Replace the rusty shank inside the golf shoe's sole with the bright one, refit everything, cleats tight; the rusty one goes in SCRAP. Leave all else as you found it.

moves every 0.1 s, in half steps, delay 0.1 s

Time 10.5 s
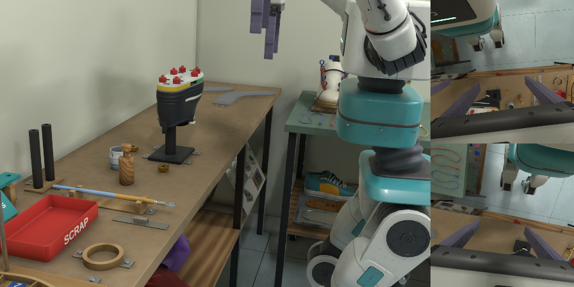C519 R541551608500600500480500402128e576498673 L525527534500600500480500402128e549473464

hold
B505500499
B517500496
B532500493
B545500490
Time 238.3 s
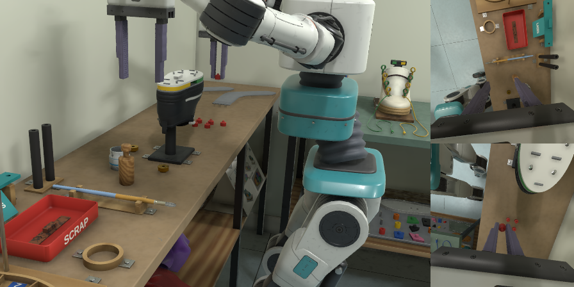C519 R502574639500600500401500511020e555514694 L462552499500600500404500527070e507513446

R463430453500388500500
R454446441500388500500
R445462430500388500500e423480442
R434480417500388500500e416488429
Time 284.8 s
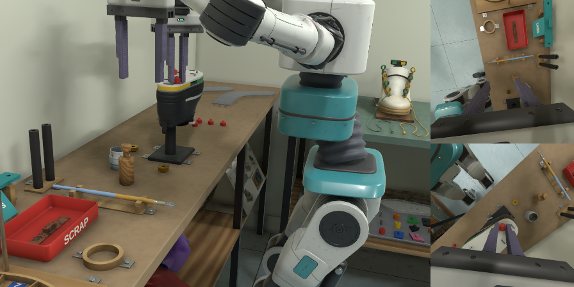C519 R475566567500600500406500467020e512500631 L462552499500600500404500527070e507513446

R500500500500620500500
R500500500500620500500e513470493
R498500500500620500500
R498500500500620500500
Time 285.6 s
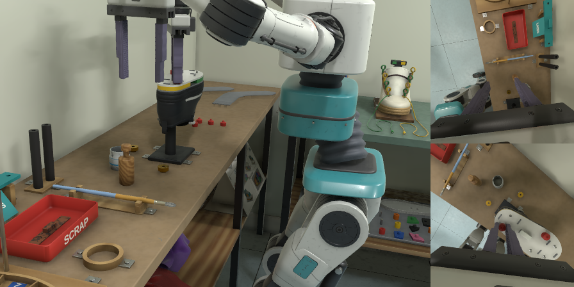C519 R475566566501600500489501599020e517490628 L462552499500600500404500527070e507513446

R498500500502620502500
R498500500500622500500e520470479
R500500500500622500500
R500500500500620500500
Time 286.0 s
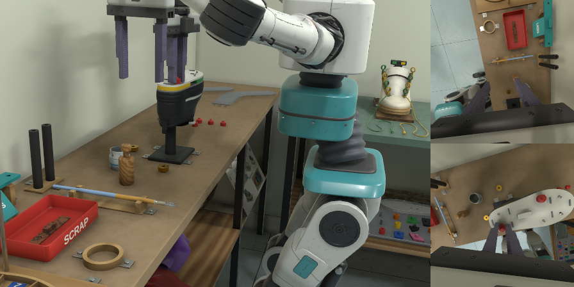C519 R475566567500600500570500571020e521484624 L462552499500600500404500527070e507513446

R500500498500622500500
R500500498500596500500
R498500500500548500500
hold
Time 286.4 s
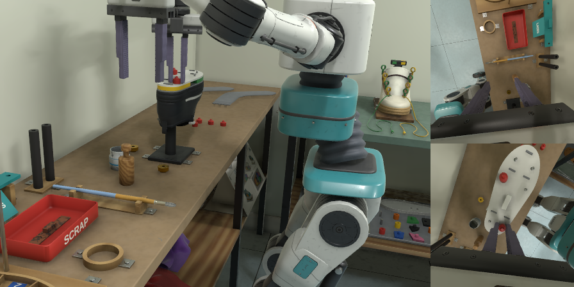C519 R475566566500600500600500497020e525479619 L462552499500600500404500527070e507513446

hold
R498500500500502500510
hold
hold
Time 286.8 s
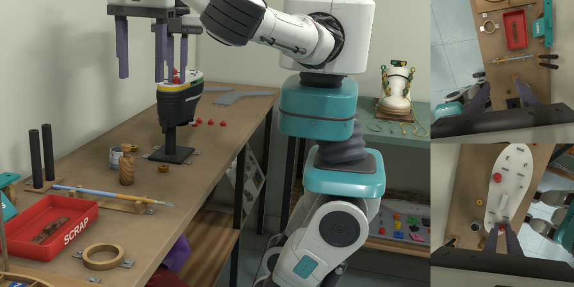C519 R475566566500600500600500492020e525479619 L462552499500600500404500527070e507513446

hold
R502496500
R502476500
R501456504500496500500
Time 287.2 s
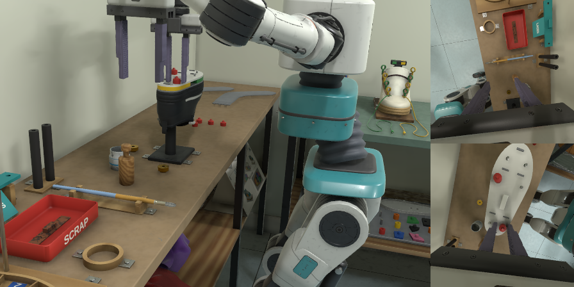C519 R475565567500600500600500491030e525479619 L462552499500600500404500527070e507513446

R502458526500484500500
R506474554500468500500
R510486588500454500500
R513490612500444500500
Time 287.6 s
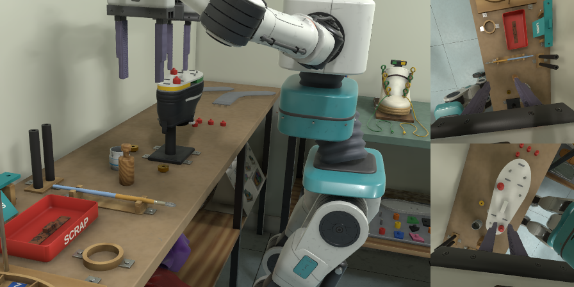C519 R475558572500600500600500503030e527476625 L462552499500600500404500527070e507513446

R516494624500442500500
R516498626502442500500e534506603
R516500626502440500500e537514598
R516502624502438500500e538522596
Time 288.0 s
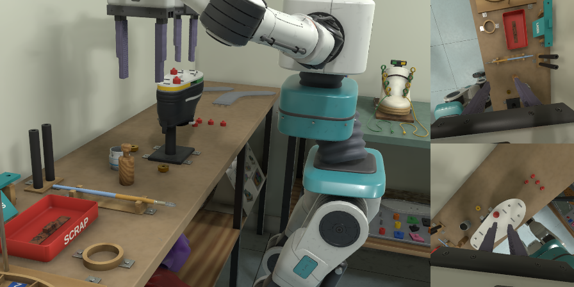C519 R478556598499600500590501545030e533476648 L462552499500600500404500527070e507513446

R513516622502436498500e537534592
R513532620502432498500e536542586
R513552612500426500500e535550580
R513570602500420500500
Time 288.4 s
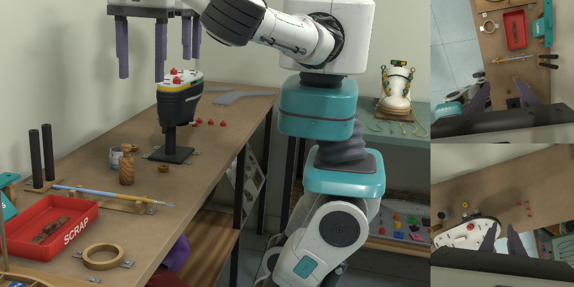C519 R482560625500600500558500581030e542483669 L462552499500600500404500527070e507513446

R511588584502418500500
R507602566502420500500
R505614550502424500500
R504620536500428502500e495558524
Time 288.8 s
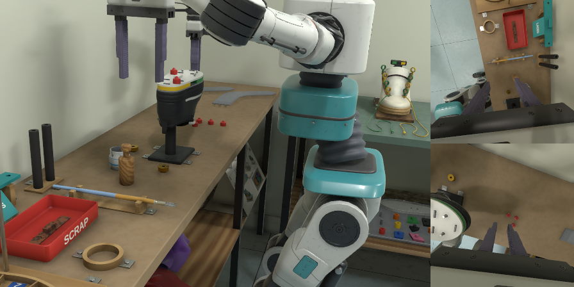C519 R484578644500600500502500600030e546497683 L462552499500600500404500527070e507513446

R501620524500432502500e489554515
R501614514500438500500e485568514
R500594508500452500500
R501566504500468502500
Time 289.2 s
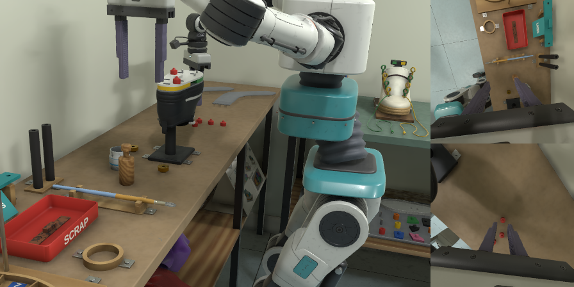C519 R485604650501600500452500588030e544511687 L462552499500600500404500527070e507513446

R500532500500484502500
R500510498
hold
hold
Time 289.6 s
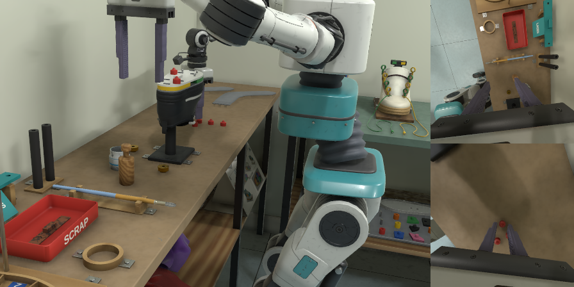C519 R485614650500600500440500580030e542516687 L462552499500600500404500527070e507513446

R500512500
R500526500
R500534500
R500530500500500500471
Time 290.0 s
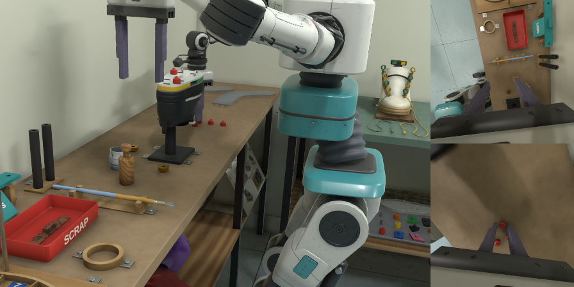C519 R484616650500600500440500580030e542517687 L462552499500600500404500527070e507513446

R498516500
hold
R500500498
hold
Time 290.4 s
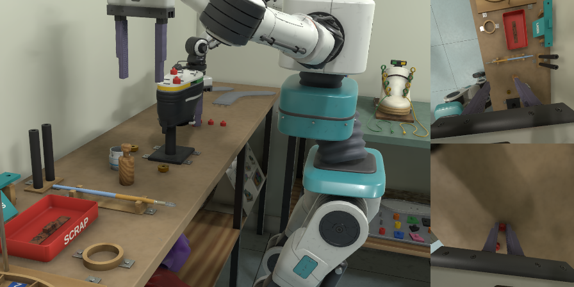C519 R484620650500600500440500580020e540519687 L462552499500600500404500527070e507513446

hold
hold
R500480500
R500454500500494500500
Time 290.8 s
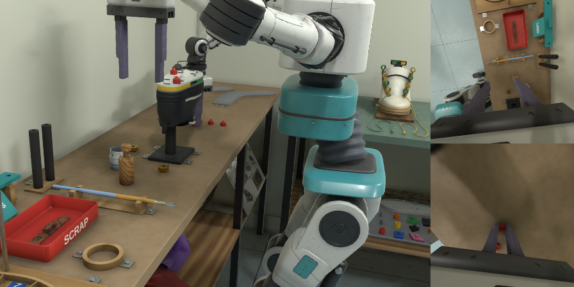C519 R484620650500600500440500580020e540519686 L462552499500600500404500527070e507513446

R500428500500466500500
R500408500500434500500
R501390496500408498500e521458501
R500378492500396498500e518456498
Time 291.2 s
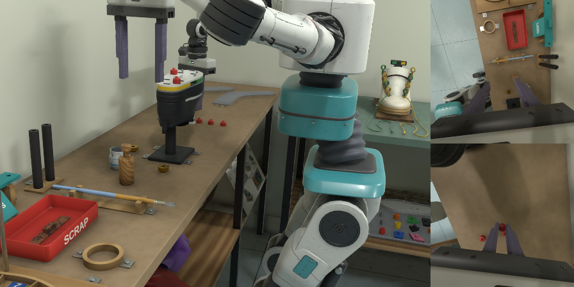C519 R484603650499600500416499555020e544514688 L462552499500600500404500527070e507513446

R501378485500390498500e513460495
R502382481500388500500e506464490
R500390473500388500500e499466486
R500398465502388500500e490468482
